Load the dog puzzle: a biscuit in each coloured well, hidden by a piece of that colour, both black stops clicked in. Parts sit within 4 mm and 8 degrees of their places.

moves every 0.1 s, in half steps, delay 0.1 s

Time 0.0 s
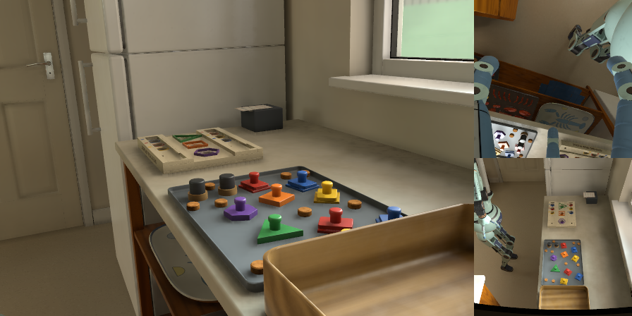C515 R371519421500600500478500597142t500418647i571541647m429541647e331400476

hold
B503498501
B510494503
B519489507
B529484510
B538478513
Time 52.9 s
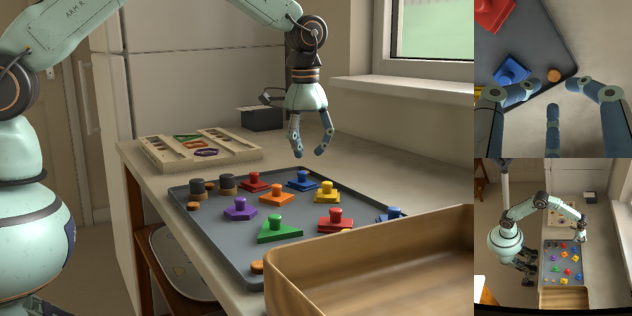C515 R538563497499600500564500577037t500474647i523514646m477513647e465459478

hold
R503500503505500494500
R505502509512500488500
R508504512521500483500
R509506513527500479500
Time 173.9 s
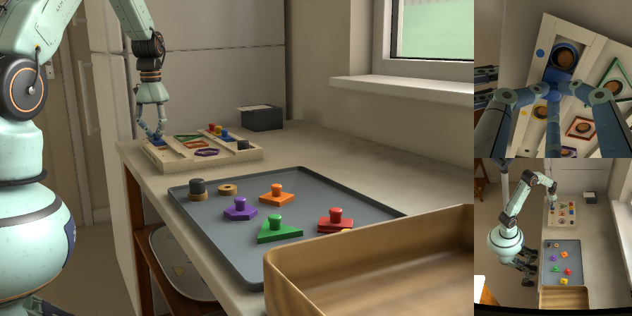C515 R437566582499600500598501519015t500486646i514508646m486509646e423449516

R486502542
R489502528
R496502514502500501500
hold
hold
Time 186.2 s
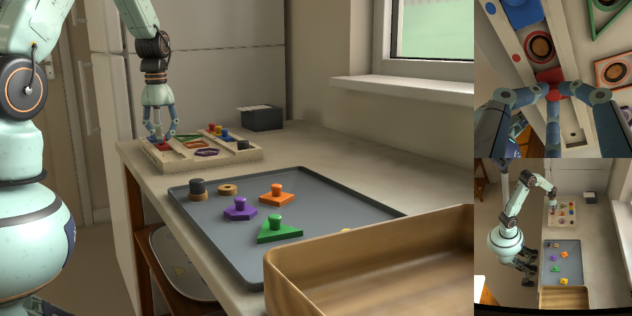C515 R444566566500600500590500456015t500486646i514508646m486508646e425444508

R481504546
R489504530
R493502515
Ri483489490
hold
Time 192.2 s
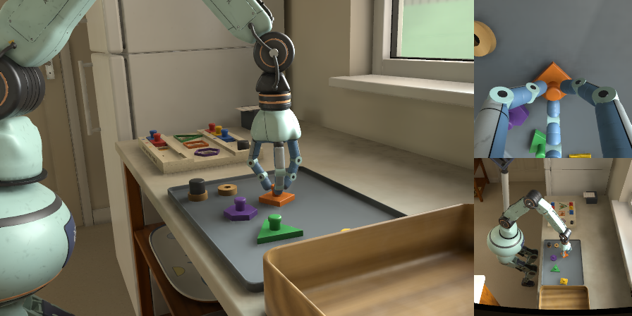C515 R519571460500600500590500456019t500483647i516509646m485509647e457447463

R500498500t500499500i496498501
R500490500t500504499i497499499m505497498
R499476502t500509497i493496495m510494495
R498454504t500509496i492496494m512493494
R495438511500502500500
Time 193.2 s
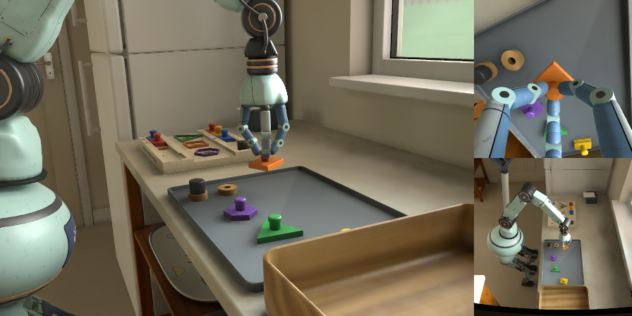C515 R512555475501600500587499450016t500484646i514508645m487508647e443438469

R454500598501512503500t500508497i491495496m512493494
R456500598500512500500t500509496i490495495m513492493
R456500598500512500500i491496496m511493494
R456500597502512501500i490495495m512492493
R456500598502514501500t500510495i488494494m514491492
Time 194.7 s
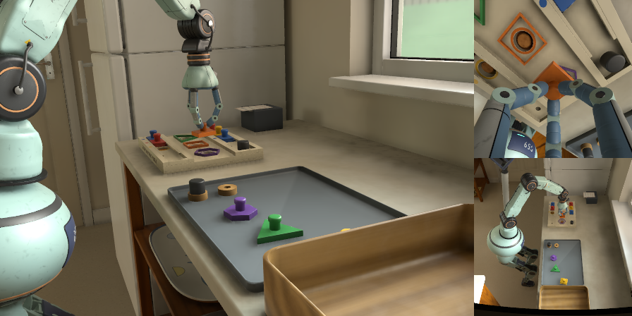C515 R474554555500600499563500422016t500484646i514508646m487508646e434442499

R472528562503508499500
R482538540t501508496i491496496m511492494
R492534518500502500500t501507497i492497497m510493494
R498528505
R499516502
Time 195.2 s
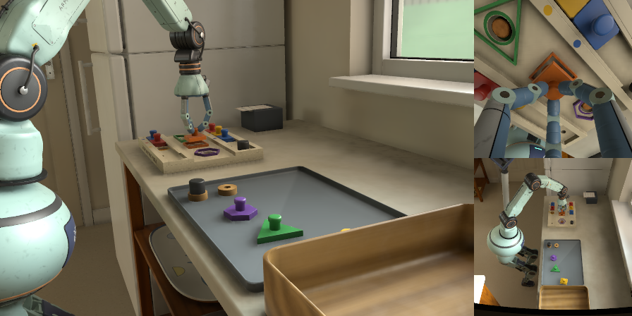C515 R469562567500600499559500419016t500485646i514508646m487509647e435448507

Rt501507497
hold
hold
R501504498
R501510498502502501500
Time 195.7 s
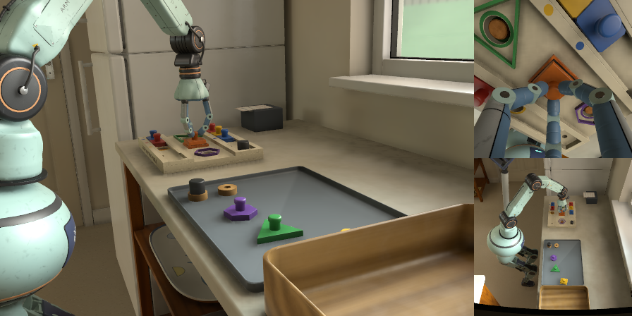C515 R469564567500600500559500419016t500484646i514508646m487509646e435449507

R500512500
R500514500500500500500
Rt501509496i488495494m511492494
Rt501508497i490496495m509493495
R498504499t501509496i489495495m511492494
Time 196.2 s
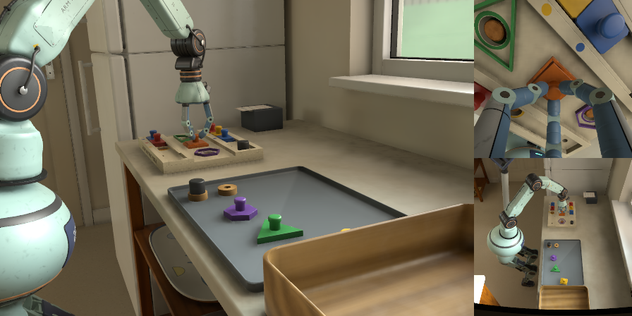C515 R469566568500600501559500419016t500485646i515509646m488509646e436449508

Rt501510495i488494494m512491493
Rt501508496i490495495m510493494
Rt500503499i497498499m503498499
R500504500t500499500i501501500m499501500
Rt500496500i503502500m497502500
Rt500495500i504503500m496502500
Rt500493500i505503500m493503500
hold
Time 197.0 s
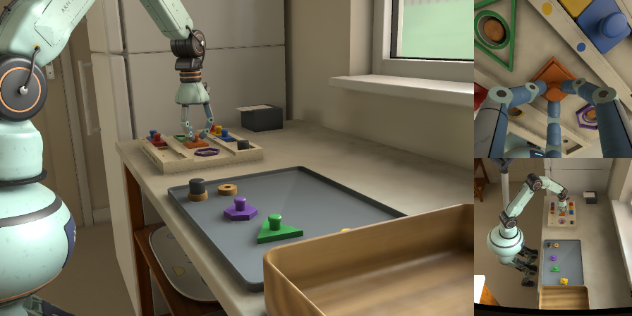C515 R469566567500600500559500419025t500480646i519511646m484511646e436449508

Ri502501500m496501500
R500498500
R500490500
R501478498
R505466485
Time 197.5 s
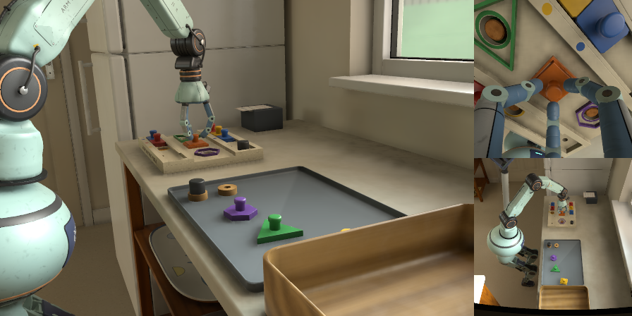C515 R469564567500600500559500419031t500476646i521512647m480512646e435448507

R508458467t500498500i501500500m498501500
R515468439
R522482413
R525492401
R525498400
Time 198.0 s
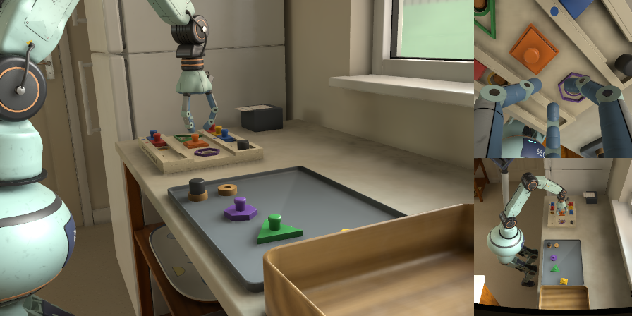C515 R473557550500600501559501419034t500474646i522512647m478513646e433440494

R524500397
R524500397
R525500400
R526502398
R525502400
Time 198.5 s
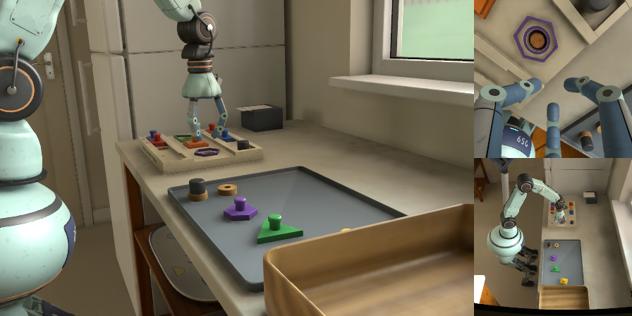C515 R481557522500600501559501419035t500474646i522512647m478513646e432435482

R524500397
R524500399
R525500400
R526502402
R525502400
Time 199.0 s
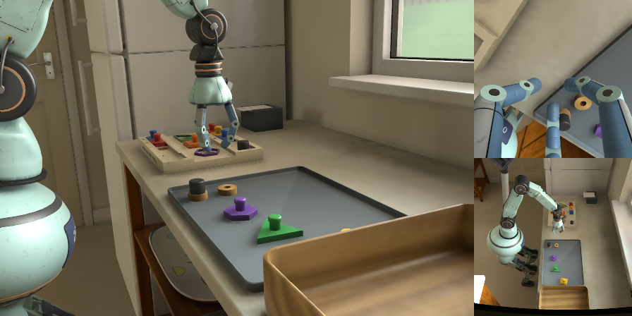C515 R488558494500600501559501419035t500474646i522512647m478513646e432432473

R525500400
R525500400
R526502398
R525502400
R525504400
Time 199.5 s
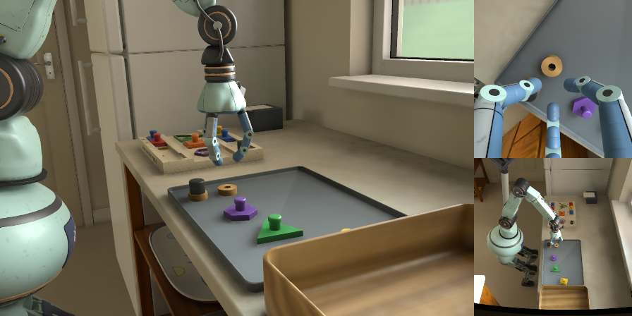C515 R495558466500600501559501419035t500474646i522512647m478513646e435433465

R524506403
R523510414
R519512428
R513510451
R506508472
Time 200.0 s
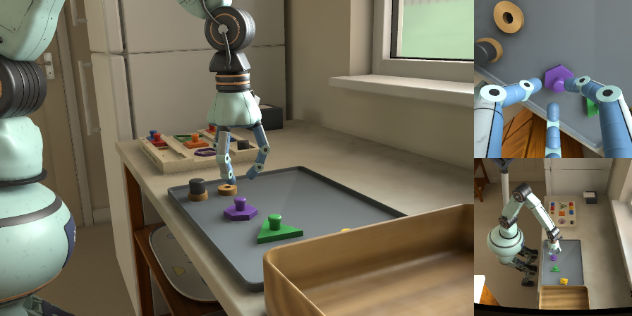C515 R501560445500600500559500419035t500474646i522512647m478513646e441436459

R503504488
hold
R500500500
hold
R500502500
R500508500
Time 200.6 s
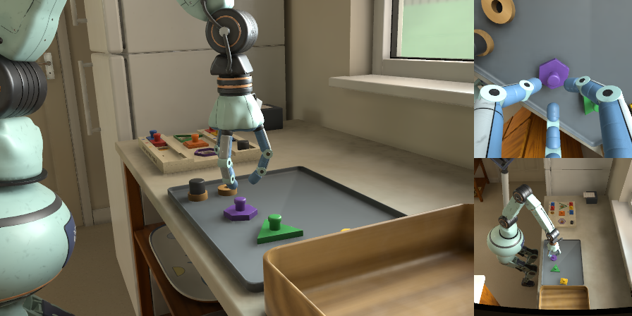C515 R501561443500600500559500419035t500474646i522512647m478513646e442436458

R499518502
R499532502
R500540500t500504500i496498500m503498500
R500536500
R500526500t500504500i496498500m503498500
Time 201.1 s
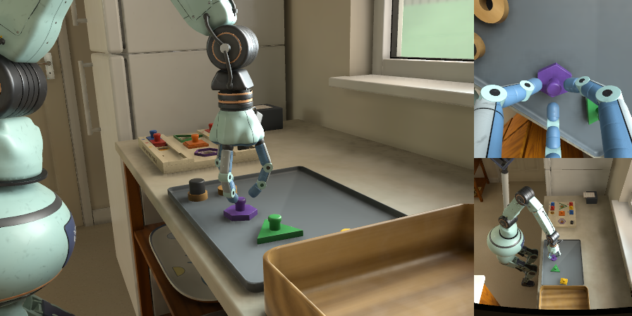C515 R501569443500600500559500419030t500477646i520511647m480512646e447440457

R500512500t500504500i496497500m504498500
Rt500504500i496497500
Rt500504500i496497500m503498500
Rt500504500i495498500m504498500
Rt500504501i495498500
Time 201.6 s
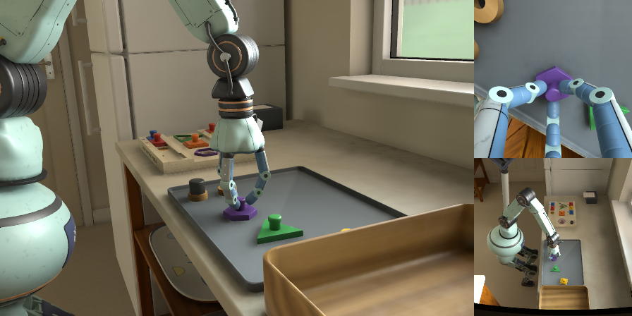C515 R501571443500600500559500419019t500483646i515508647m483510646e448440457

Rt500504500i499500499m499500500
Rt500502499i495498497m504498498
R500492500t500505496i490495494m509495495
R500478500t500508495i486491492m515492492
R501454503t500509495
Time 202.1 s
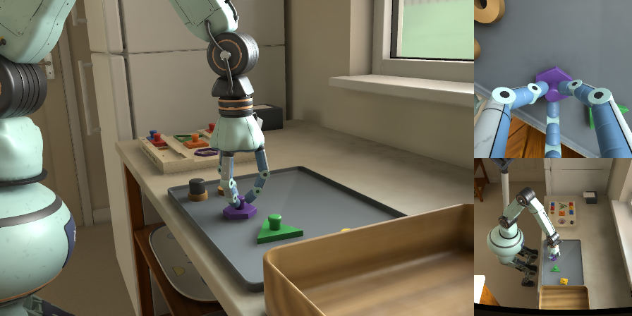C515 R501568443500600500559500419016t500484646i513507646m484509646e447439457

R498438510
R493440536500496500500i487494493
R486454564502494501500
R483472587502492501500
R479486596499490502500
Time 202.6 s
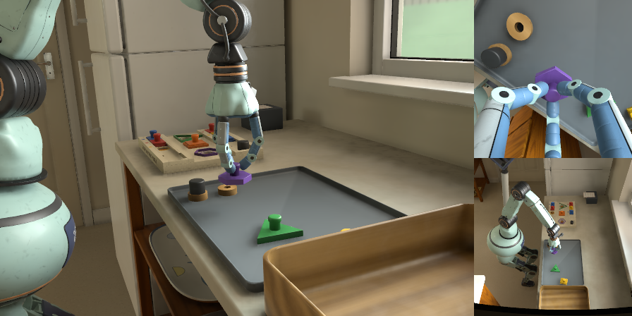C515 R499555456500600500562500421015t500485645i513507646m485509646e435433463

R478494602499488502500
R478498602502488501500
R478502602502490501500
R478500602502490501500
R479500600503488499500
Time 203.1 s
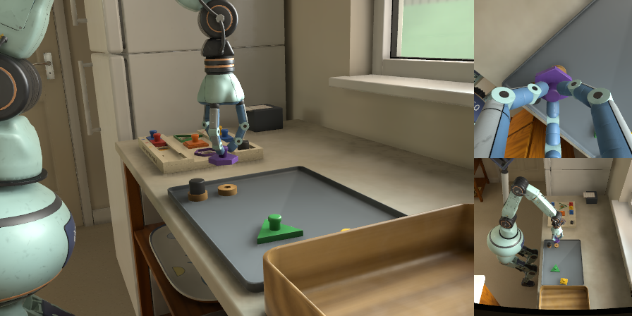C515 R492555484500600499570500428015t500485645i513507646m485509646e431432470

R480500603503488499500
R479500605500488500500
R477500604502490501500
R478500602502490501500
R478502602502490501500
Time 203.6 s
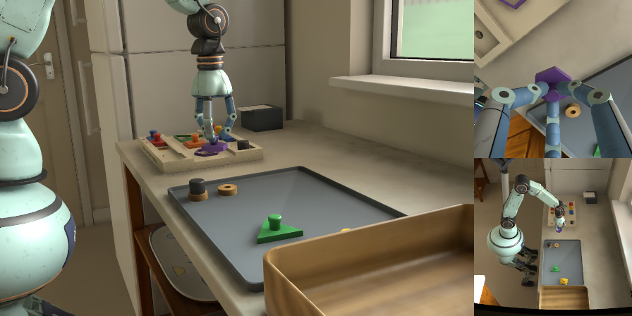C515 R486554512500600499577500436015t500485645i513507646m485509646e431433478

R480500603502488501500
R478502602502488501500
R480508594502490501500
R483516582502492501500
R488528560502494501500
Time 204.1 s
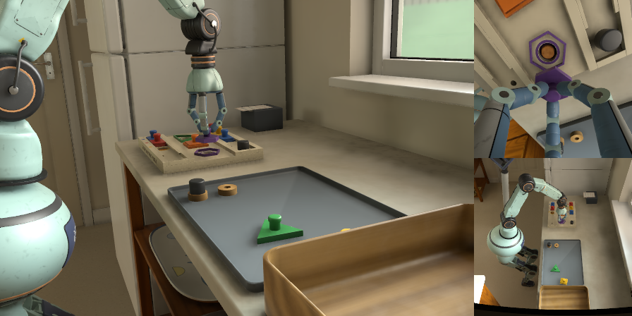C515 R480556538500600499583500444015t500485645i513507646m485509646e434438489

R492536538503496499500
R495534520
R499526506
R500516500500500500500
hold
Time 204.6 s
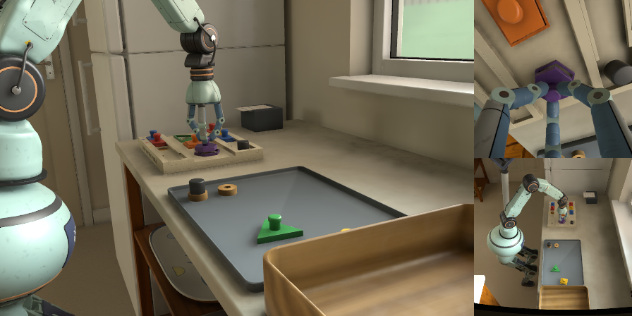C515 R479564544500600500584500445015t500485645i513507646m485509646e437442495

hold
hold
R503498499500496500500
R504500500500492500500
R502504501
R500510500
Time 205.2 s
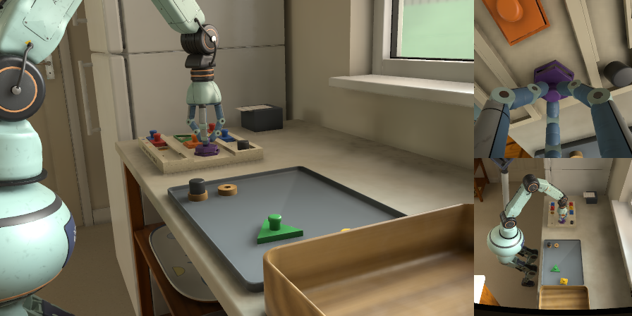C515 R479564544500600500586500448015t500485645i513507646m485509646e438443495

R500512500
R500510500
R500506500
hold
hold
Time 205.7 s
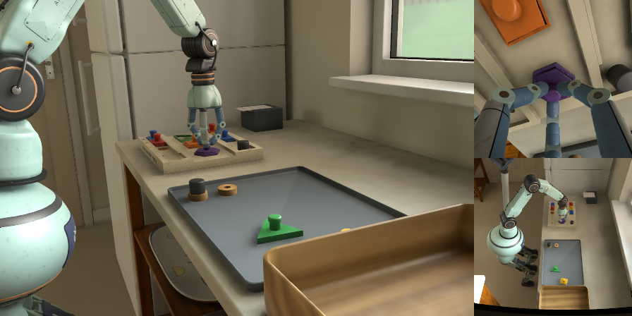C515 R479566544500600500586500448017t500484646i513507646m484509646e438443496

Rt500505498i493497497m507496497
Rt500500499i499500500m501500500
Rt500498500i502501500m498501500
Rt500496500i504502500m496502500
Rt500496500m496502500
Ri503502500
Rt500497500i504503500m499501500
Rt500498501
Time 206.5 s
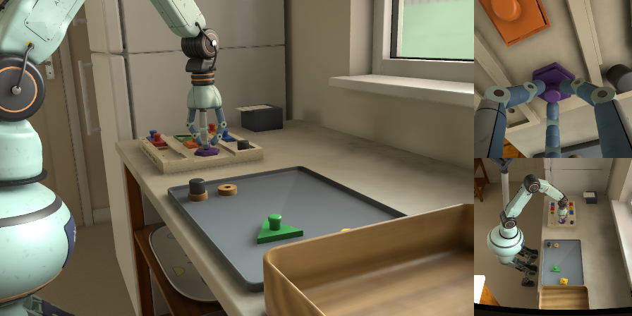C515 R479566544500600500586500448026t500479646i517510646m480511646e438444496

R500494500t500498501
R500484500
R503472493500498500500t500497500i503502500m498501500
R510460478500492500500
R521462453500486500500
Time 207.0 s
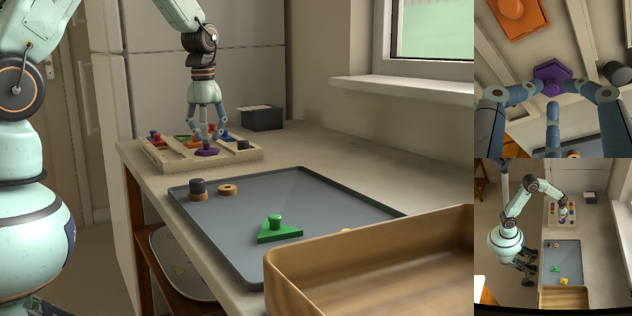C515 R480561542500600500587500451032t500476646i521512646m479512646e436441492

R532476424500478500500
R537490409499474502500
R541496404499472502500
R541500404500472500500
R540500402498470499500
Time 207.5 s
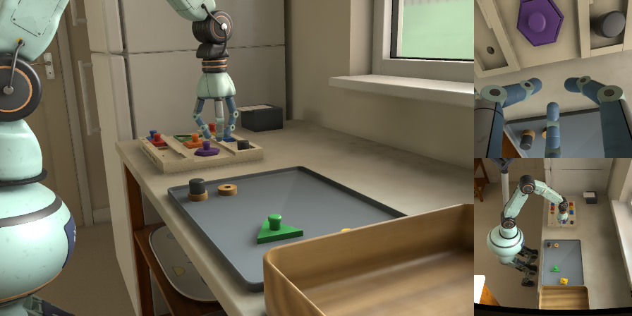C515 R490557518499600501596501472034t500475646i522513646m478512646e436437482

R542500403498470499500
R542502403500470500500
R542502403500470500500
R542500403498470499500
R541500404498472499500
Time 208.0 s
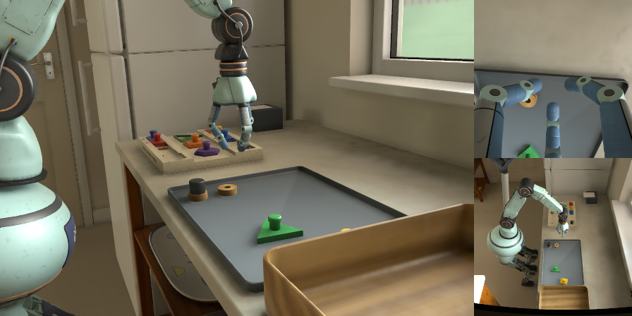C515 R502557491499600501600501500034t500475646i522513646m478512646e440437473

R542502403498470499500
R541502404498470499500
R540500402498470499500
R542500403500470500500
R542502403500472500500
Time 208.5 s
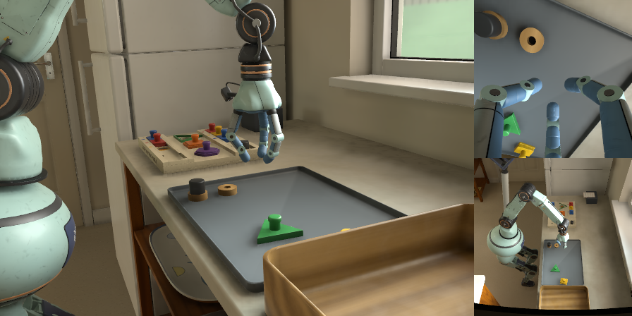C515 R513558465500600501596500528034t500475646i522513646m478512646e447440465

R542502403498472499500
R542500403498470499500
R541500404498470499500
R541502404498472499500
R542502403500472500500
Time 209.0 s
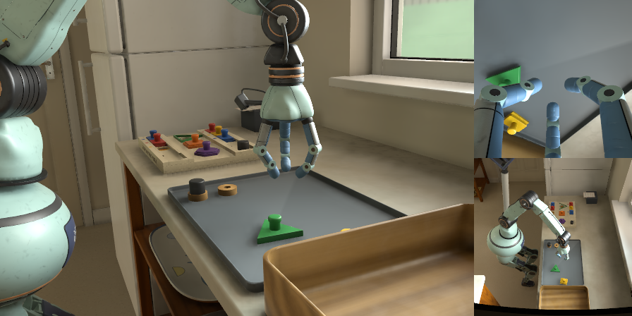C515 R525558438499600500585500553034t500475646i522513646m478512646e455446454

R542502403501470498500
R541504404499470497500
R541506404498470499500
R538508412498472499500
R532512424498476499500
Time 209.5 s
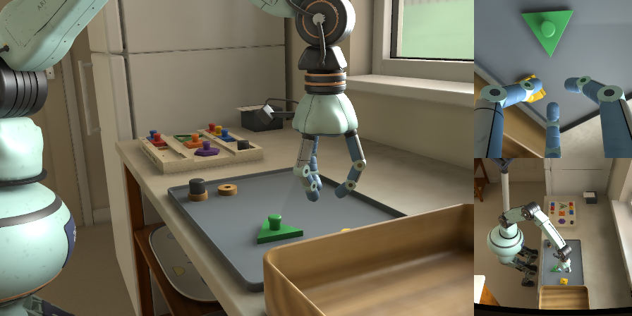C515 R536559412499600501567500574034t500475646i522513646m478512646e465458441

R523512444498480499500
R514508465500486500500
R508504482
R503502493
R501500498499500497500
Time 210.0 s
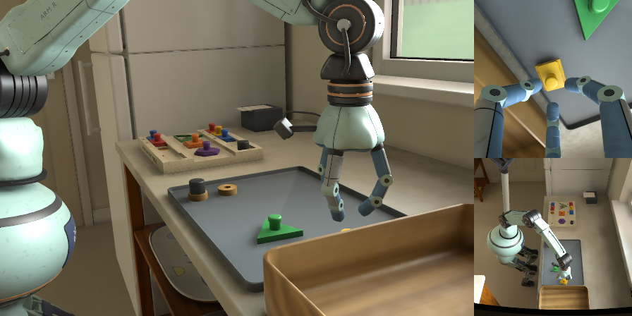C515 R540561403499600500559500581034t500475646i522513646m478512646e468464436

hold
hold
R500508500
R501518498
R501532498
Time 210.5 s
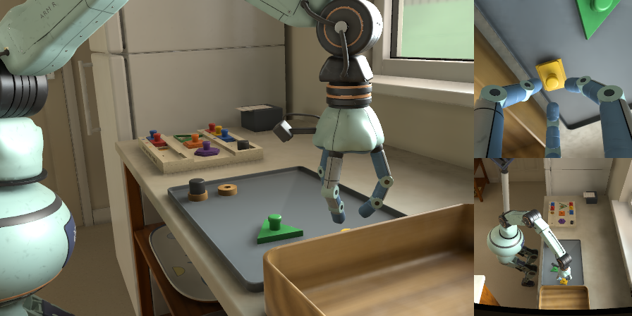C515 R540563403500600500559500581034t500475646i522513646m478512646e468464436

R501540498t500504500i496498500m504498500
R498536499
R498524499t500504500
R500512500t500504500i496498500m504498500
Rt500504500i496498500m504498500
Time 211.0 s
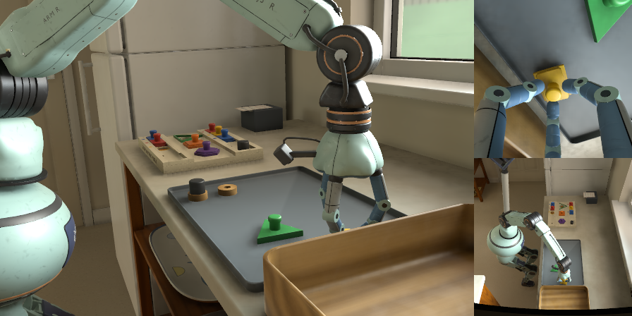C515 R540570402500600500559500581026t500479646i519511646m482510646e470467435

Rt500504500
Rt500504500i496498500m504498500
Rt500504500i496498500m504498500
Rt500501500i500499500m501500500
R500498500t500505497i493495496m507496496
R500490500t500511494i486491491m514492491
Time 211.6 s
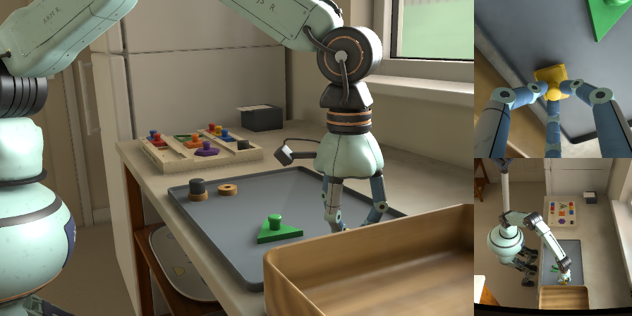C515 R540570403500600500559500581018t500483647i516509647m486509647e470467435

R499474502t500515492i481489488m518489488
R496452505500502500500t500514493i482490489
R489436515499504502500m516490490
R476440539499512502500
R459458567500520500500
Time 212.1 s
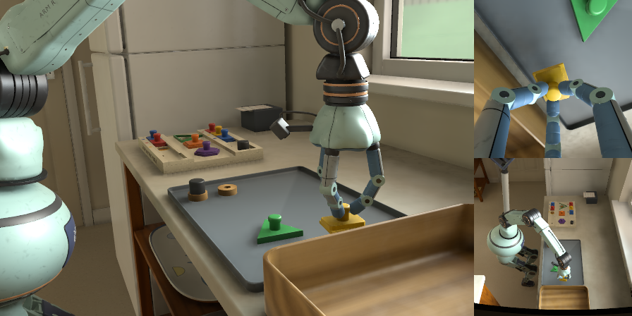C515 R537558407500600500563500578015t500485646i514508646m487508645e465459439

R447478584500526500500
R443490593500528500500
R442496595502530501500
R440498594501530503500
R440500594501530503500
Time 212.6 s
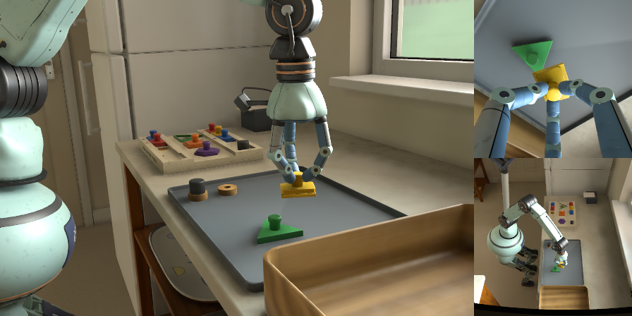C515 R522555431500600500581500559015t500485646i514508646m487507645e452444452

R439500596502530501500
R439500596502530501500
R439498596500530500500
R441498592500528500500
R439500596501528503500
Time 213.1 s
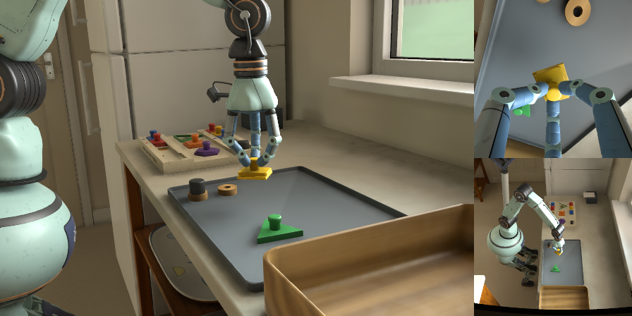C515 R505555457501600499594499534015t500485646i514508646m487507645e439435463

R441500596501530503500
R441500596502530501500
R441498592502530501500
R440498594502530501500
R442500595502530501500
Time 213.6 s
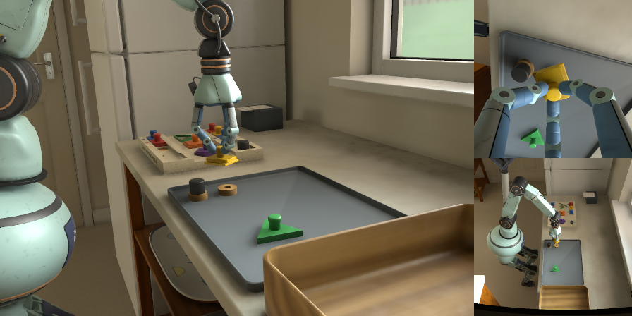C515 R488555483500600499600500507015t500485646i514508646m487507645e428430469

R442500595502530501500
R442500595502530501500
R441500596502530501500
R441500596502530501500
R442500595502530501500
